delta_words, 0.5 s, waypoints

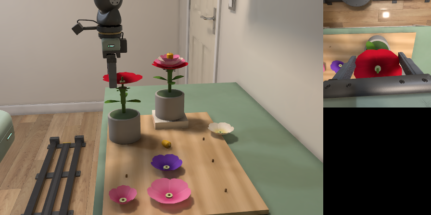R -144 289 950, -1 100 0, -18 0 98, 92. Base. Camera 1275, 0 37 93, 100 0 0

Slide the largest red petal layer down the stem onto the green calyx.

R down 12 close 1 B500500500
